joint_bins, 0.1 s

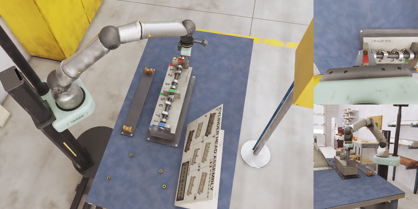R joints 27 47 15 63 -12 71 -148, 656 -217 181, 0 0 -100, -71 -71 0, 12. Torso joints 575. Base. Camera 64 -971 1347, 23 46 -86, 83 -55 -7

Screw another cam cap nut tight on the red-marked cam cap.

126 128 124 128 131 128 147 0 128 128 128 128
